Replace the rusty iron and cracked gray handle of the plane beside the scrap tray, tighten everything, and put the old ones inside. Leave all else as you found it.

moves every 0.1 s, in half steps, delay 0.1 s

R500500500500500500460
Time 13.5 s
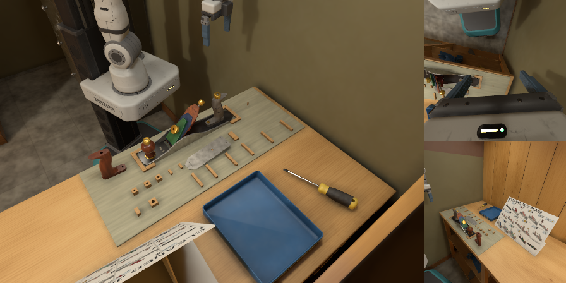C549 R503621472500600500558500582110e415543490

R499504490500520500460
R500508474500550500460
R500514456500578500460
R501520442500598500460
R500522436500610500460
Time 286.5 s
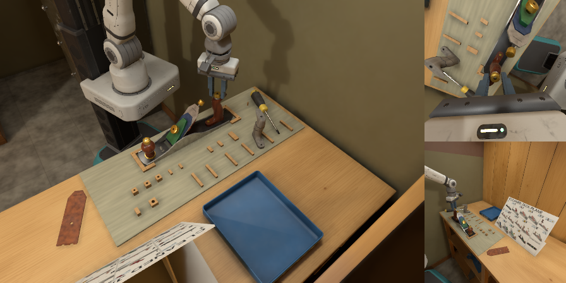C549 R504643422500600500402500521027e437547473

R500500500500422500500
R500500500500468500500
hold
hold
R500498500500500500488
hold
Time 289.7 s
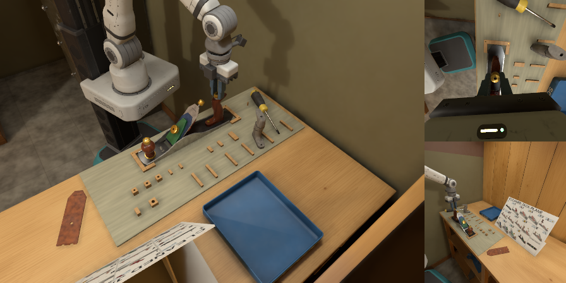C549 R504643422499600500565501424019e437547473

R500500500500626500500
R500500500500628500500
R500500500500620500500
R500500500500578500500
hold
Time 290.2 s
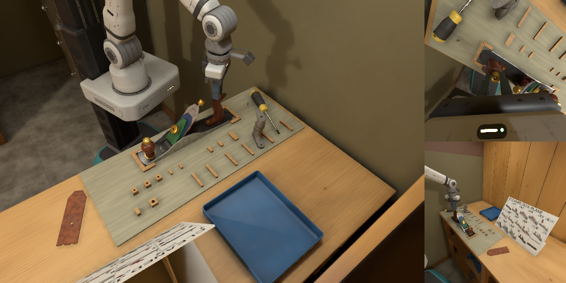C549 R504643422499600501464500407019e437547473

hold
hold
R500500500500500500510
R500500500500500500507
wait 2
R498500500500474500500
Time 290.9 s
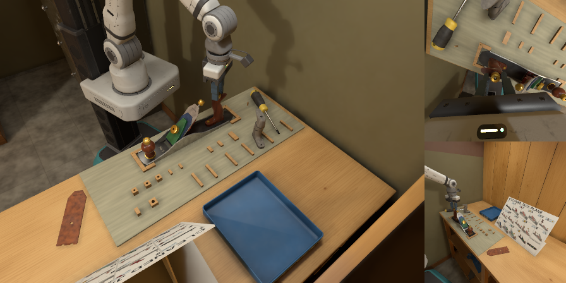C549 R504643422499600501459500409027e437547473

R498500500500426500500
R500500500500388500500
R500500500500376500500
R500500500500374500500
R500498500500372500500
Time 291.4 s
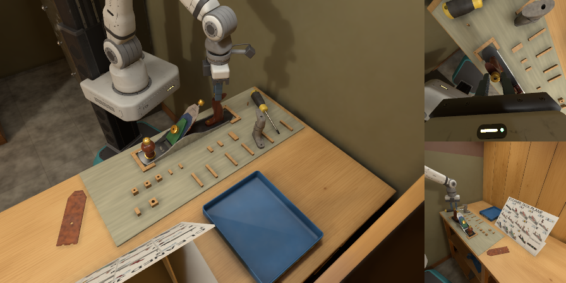C549 R504643422499600500524501403026e437547473

R500498500500372500500
R500500500500372500500
R500500500500374500500
R500500500500374500500
R500500500500374500500
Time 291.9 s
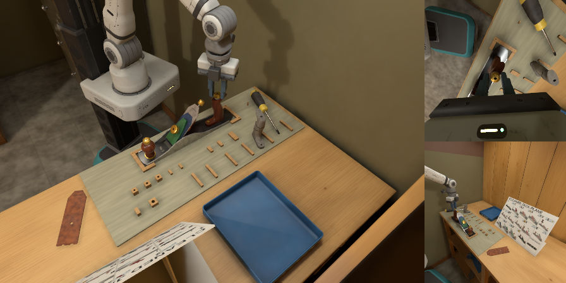C549 R504643422499600500598501479026e437547473

R500500500502372500500
R500500500500372500500
R500500500500372500500
R500498502500374500500
R500498500500374500500
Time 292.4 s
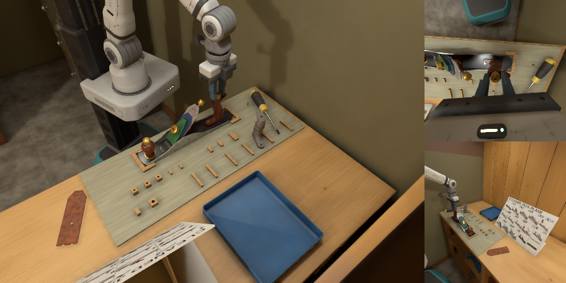C549 R504643422500600500561500579026e437547473

R500500500500374500500
R500500500500372500500
R500500500500372500500
R500500500498372500500
R498500500498374500500
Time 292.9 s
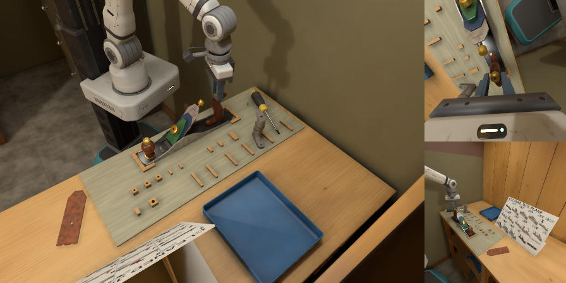C549 R504643422500600501455499589026e437547473

R500500500500374500500
R500500500500374500500
R500500500500372500500
R500498500500398500500
R500498500500446500500
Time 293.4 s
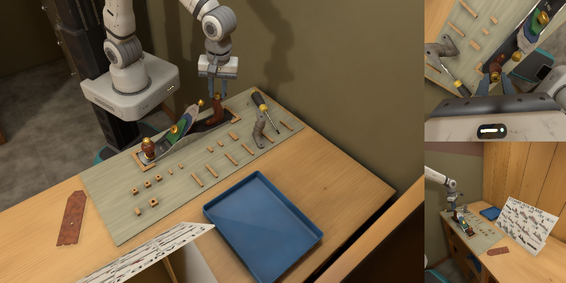C549 R504643422500600500400500499026e437547473

hold
hold
hold
R500500500500502500489
hold
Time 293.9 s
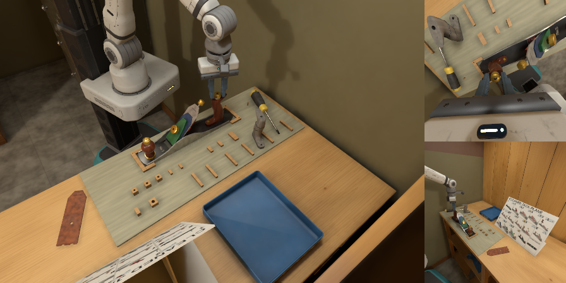C549 R504643422500600500403500476026e437547473

R500500500500500500500
hold
R500500500500526500500
R500500500500574500500
R500500500500612500500
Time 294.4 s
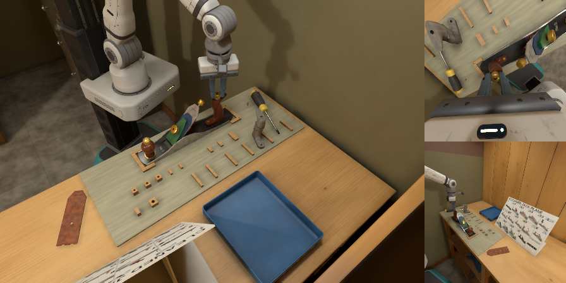C549 R504643422500600500401500488020e437547473

R500500500500626500500
R500500500500628500500
R500500500500626500500
R500500500500626500500
R498500500500628500500
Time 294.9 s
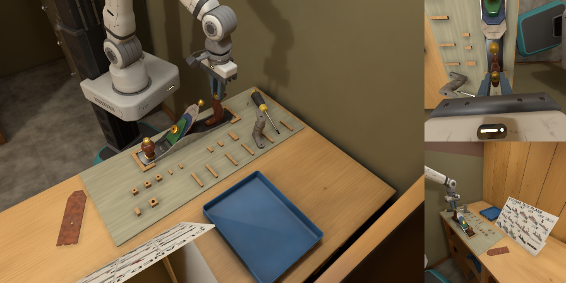C549 R504643422500600500444500583020e437547473

R498500500500628500500
R498500500500628500500
R500500500500626500500
R500500500500626500500
R500500500500628500500
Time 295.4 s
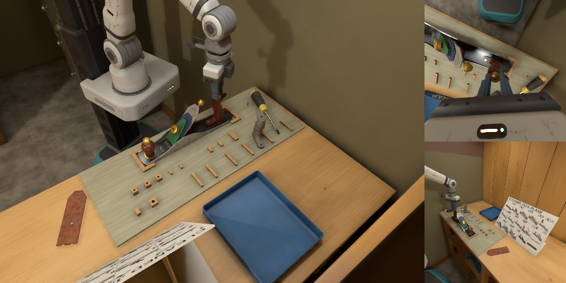C549 R504643422500600500550500586019e437547473

R500500500500628500500
R500500500500628500500
R500500500500626500500
R500500500500626500500
R500500500500628500500
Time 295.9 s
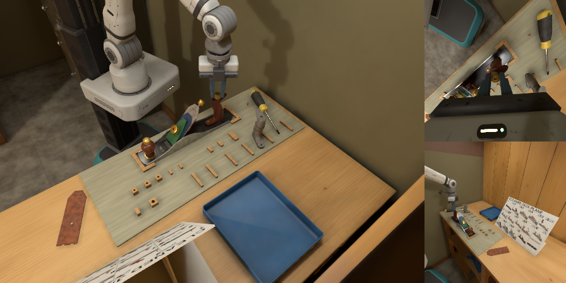C549 R504643422499600500600501492019e437547473

R500500500500628500500
R500500500500628500500
R498500500500626500500
R498500500500626500500
R498500500500628500500
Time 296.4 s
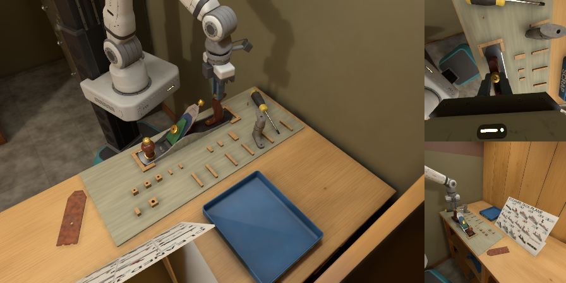C549 R504643422500600500536501407019e437547473

R498500500500628500500
R498500500500600500500
R498500500500552500500
R498500500500516500500
hold
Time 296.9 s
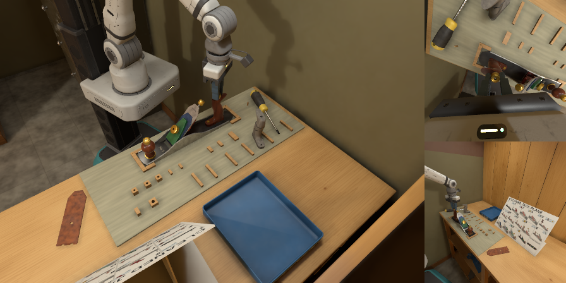C549 R504643422500600500459500409019e437547473

hold
R498500500500498500510
R498500500500498500507
hold
hold
R500500500500474500500
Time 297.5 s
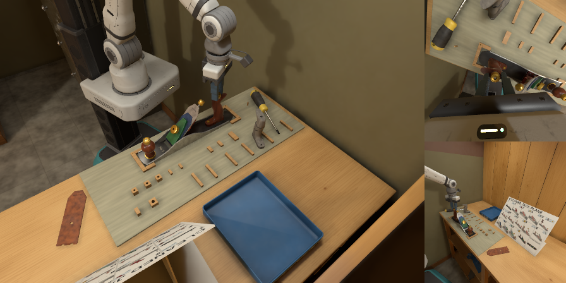C549 R504643422500600500459500409026e437547473

R500500500500426500500
R500500500500388500500
R500500500500374500500
R500498500500372500500
R500498500500372500500
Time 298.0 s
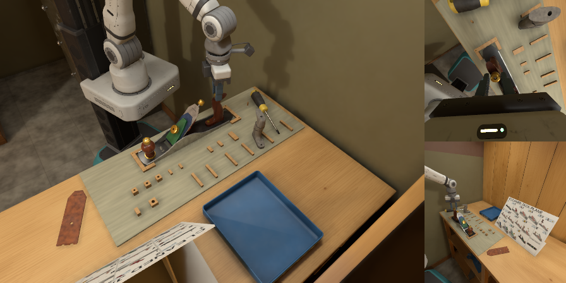C549 R504643422500600500534500406026e437547473

R500500500500374500500
R500500500500374500500
R500500500500372500500
R500500500500372500500
R500500500500374500500
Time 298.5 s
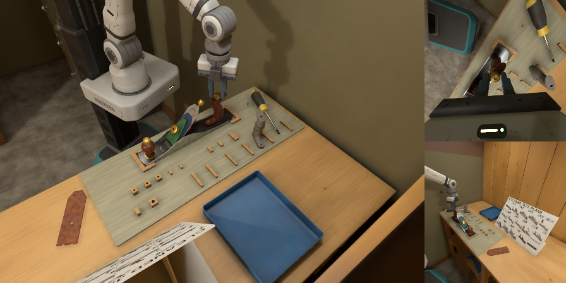C549 R504643422500600500600500490026e437547473

R500500500500374500500
R500498500500372500500
R500500500500372500500
R500500500500374500500
R500500500500374500500
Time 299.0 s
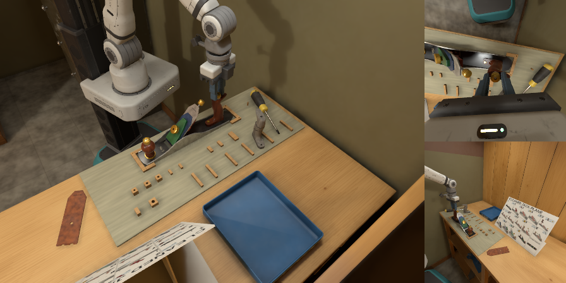C549 R504643422500600500552500585026e437547473

R500498500500372500500
R500500500500372500500
R500500500500374500500
R500500500498374500500
R500498500498372500500
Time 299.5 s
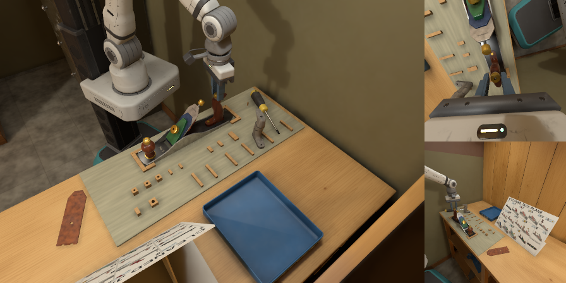C549 R504643422500600501446499584026e437547473

R498500502500372500500
R500500500500374500500
R500500500500374500500
R500500500500400500500
R500500500500446500500
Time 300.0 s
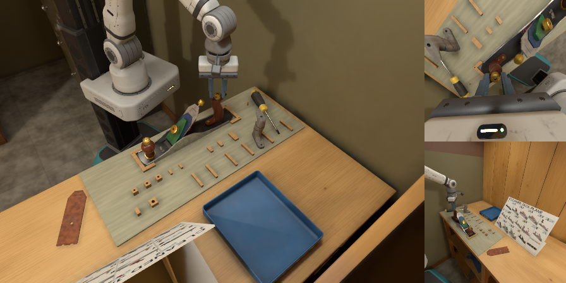C549 R504643422500600500401500489026e437547473

hold
hold
hold
R500498500500500500489
hold
hold
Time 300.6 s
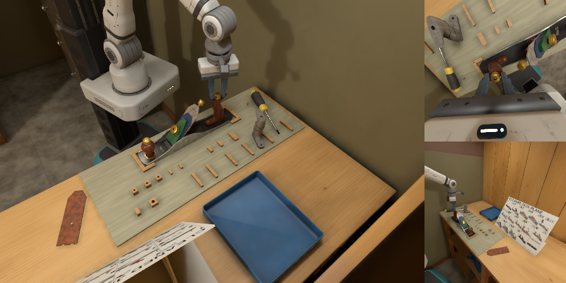C549 R504643422500600500403500475023e437547473

hold
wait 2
R500500500500528500500
R500500500500576500500
R500500500500612500500
R500500500500624500500
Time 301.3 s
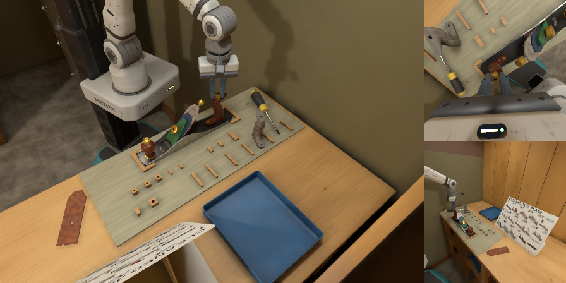C549 R504643422500600500400500498019e437547473

R500500500500626500500
R500500500500628500500
R500500500500628500500
R500500500500628500500
R500500500500626500500
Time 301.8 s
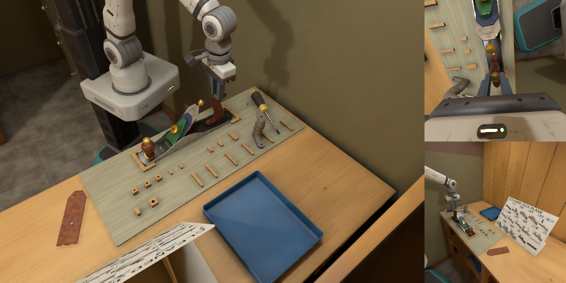C549 R504643422500600500454500589019e437547473

R500500500500626500500
R500500500500628500500
R500500500500628500500
R500500500500628500500
R500500500500626500500
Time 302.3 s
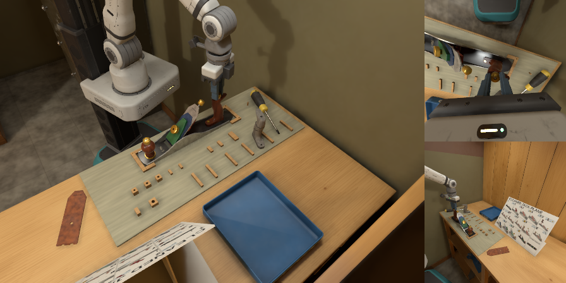C549 R504643422500600500560500580019e437547473

R500500500500626500500
R500500500500628500500
R500500500500628500500
R500500500500628500500
R500500500500626500500
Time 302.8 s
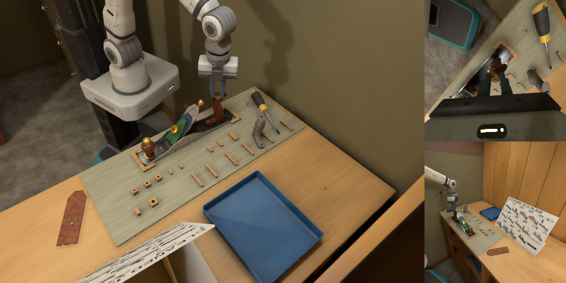C549 R504643422500600500598500481019e437547473

R500500500500626500500
R500500500500626500500
R500500500500628500500
R500500500500628500500
R500500500500628500500
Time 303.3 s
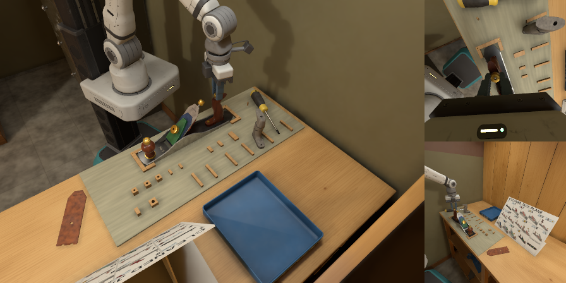C549 R504643422500600500526500403019e437547473

R500500500500600500500
R500500500500552500500
R500500500500516500500
hold
hold
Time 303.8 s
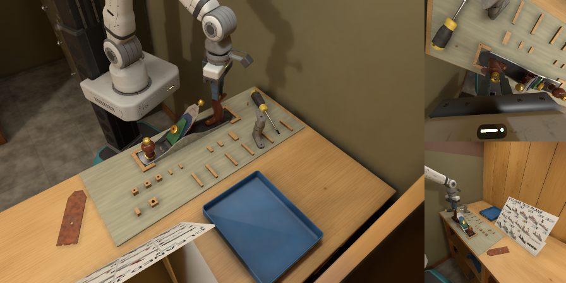C549 R504643422500600500459500409019e437547473

R500500500500500500510
R500500500500500500507
hold
hold
R498500500500472500500
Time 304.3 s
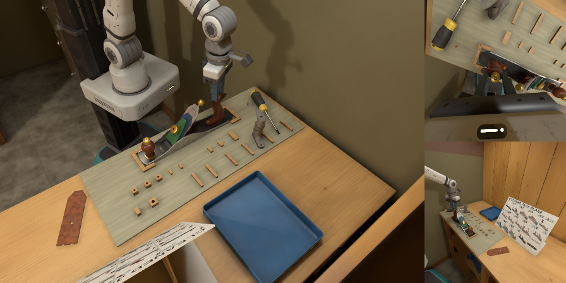C549 R504643422500600500458500409028e437547473

R500500500500426500500
R500500500500388500500
R500500500500374500500
R500500500500372500500
R500498500500374500500
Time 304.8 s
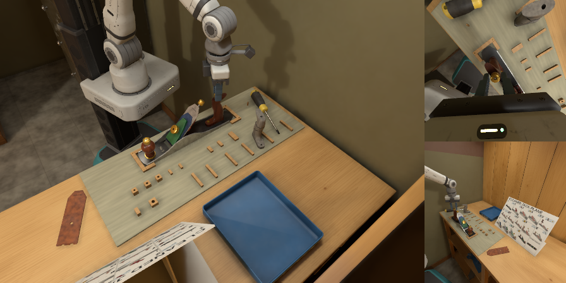C549 R504643422500600500524500403026e437547473

R500498500500374500500
R500500500500372500500
R500500500500372500500
R500500500500374500500
R500500500500374500500
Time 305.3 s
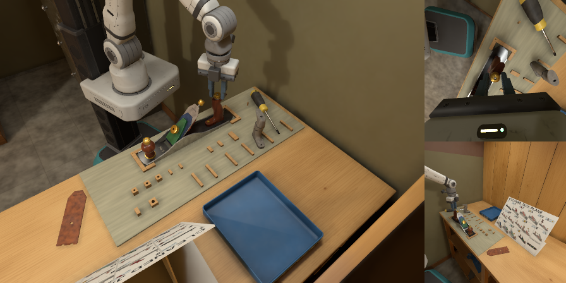C549 R504643422500600500598500479026e437547473

R498500500500372500500
R500500500500372502500
R500498500500374500500
R500500502500374500500
R498500500500372500500
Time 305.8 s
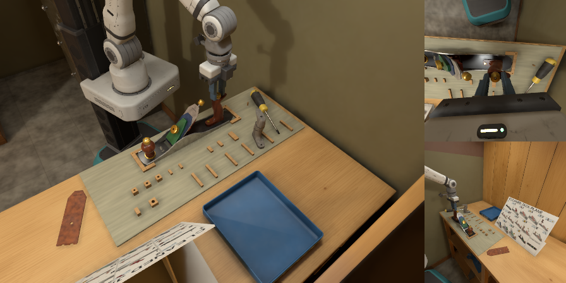C549 R504643422500600500561500579026e437547473

R500500500500372500500
R500500500500374500500
R500500500500374500500
R500498500500372500500
R500500500500372500500
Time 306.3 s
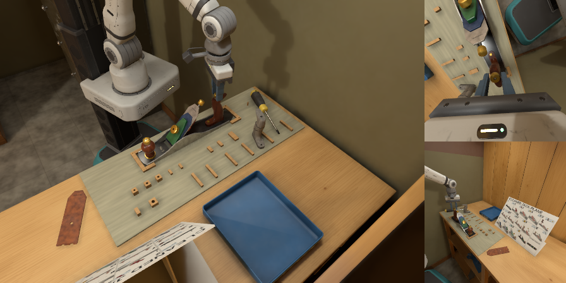C549 R504643422500600501456499590026e437547473

R500500500500374500500
R500500500500374500500
R500498500500372500500
R500500500500400500500
R500500500500448498500
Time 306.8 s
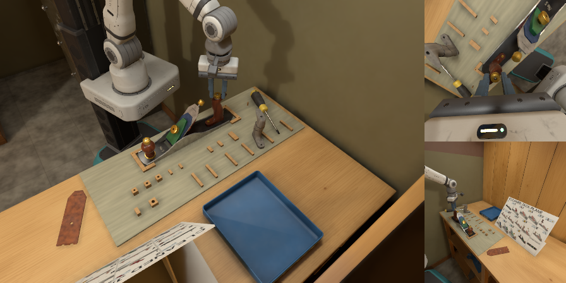C549 R504643422499600501400499499026e437547473

R500500500500484498500
hold
hold
R500500500500502500492
hold
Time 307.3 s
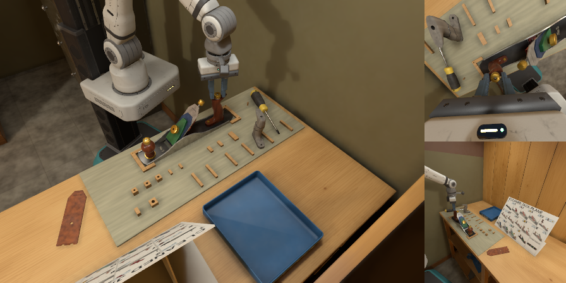C549 R504643422500600500403500476026e437547473

R500500500500500500492
R500500500500500500492
hold
R500500500500500500492
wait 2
R500500500500524500500
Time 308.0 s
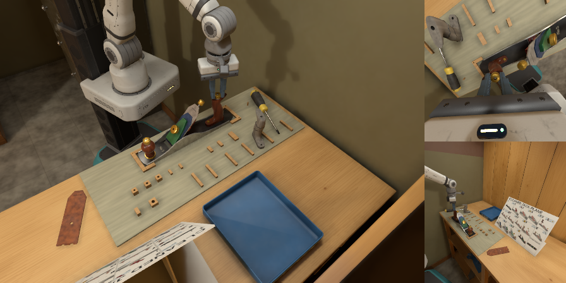C549 R504643422500600500403500476020e437547473

R500500500500568500500
R500500500500602500500
R500500500500614500500
R500500500500614500500
R500500500500614500500
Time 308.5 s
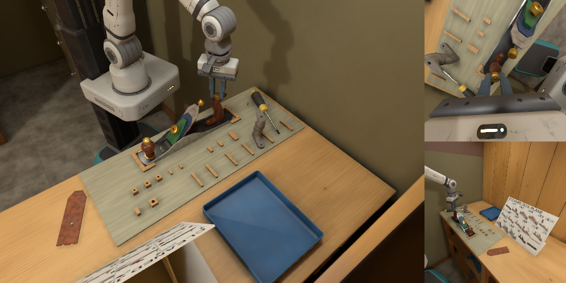C549 R504643422500600500407500536020e437547473

R500500500500616500500
R500500500500616500500
R498500500500616500500
R498500500500616500500
R498500500500616500500
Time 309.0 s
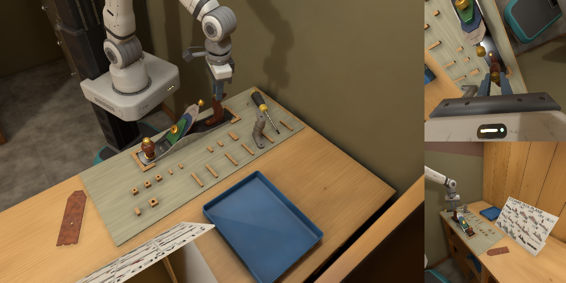C549 R504643422500600500481500598020e437547473

R498500500500616500500
R498500500500616500500
R498500500500616500500
R498500502500616500500
R500500502500614500500
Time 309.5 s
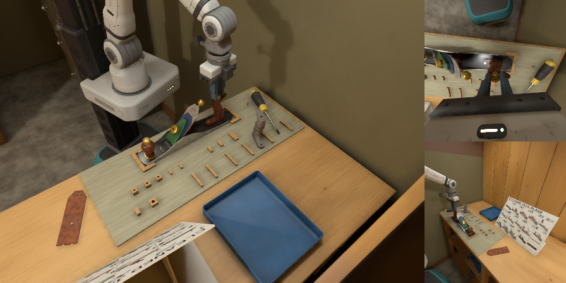C549 R504643422500600500574501567020e437547473

R500500502500616500500
R500500502500616498500
R500500500500616498500
R500500500500616500500
R500500500502592500500
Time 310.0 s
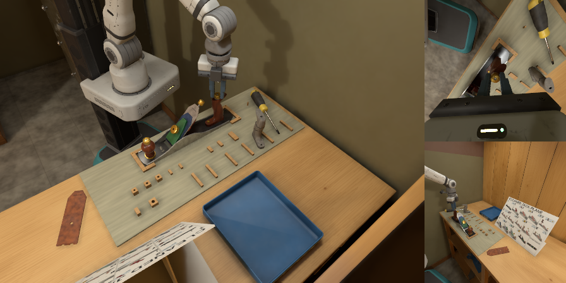C549 R504643422500600500596500473019e437547473

R498500500500550500500
R498500500500516500492
R498500500500502500500
hold
hold
hold
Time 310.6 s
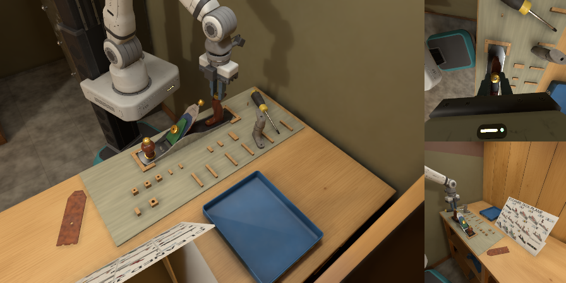C549 R504643422500600500577500436020e437547473

R498500500500536500500
R498500500500568500500
R498500500500558500500
hold
hold
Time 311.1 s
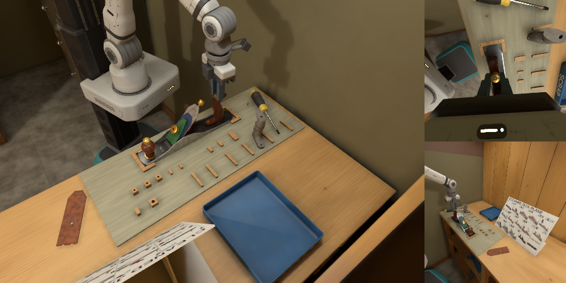C549 R504643422500600500552500415020e437547473

hold
R500498502500500500524
hold
hold
R500500500
hold
